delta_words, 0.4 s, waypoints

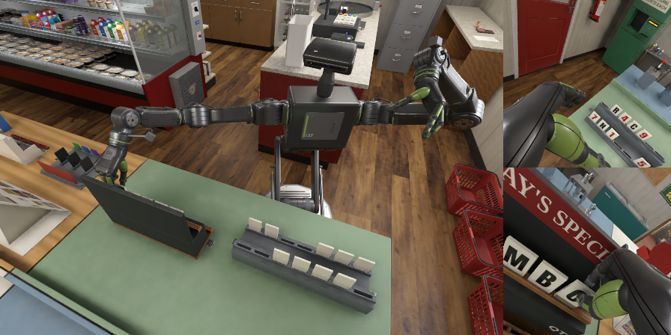R -427 600 505, -8 99 -13, -34 -15 -93, 0, tips 16 39 124, 16 56 125, 7 45 63, -10 43 56, -22 42 51. L 452 388 580, -73 55 -41, -54 -10 83, 96, tips 15 12 123, 21 -106 124, 4 -106 125, -13 -107 122, -28 -104 102. Base. Camera 787, 0 71 70, 100 0 0

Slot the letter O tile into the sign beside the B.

R left 1 down 9 near 1 tipnear 6 tipleft 3t501509497i501492497m500500500r500500499l500500500 L near 1 tipaway 0 B500500500
